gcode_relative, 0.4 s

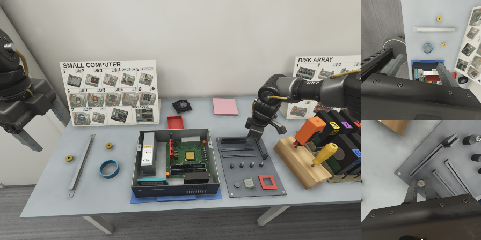R 587 -342 12, 0 0 -100, -86 51 0, 19. L 429 311 307, 0 0 -100, 97 -23 0, 87. Base. Head -3 47. Camera 129 -3 651, 68 -4 -73, -5 -100 0

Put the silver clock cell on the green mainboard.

T1 G91 G1 X0.8 Y-0.7 Z6.5 A0.0 B0.1 C0.0 S12.7
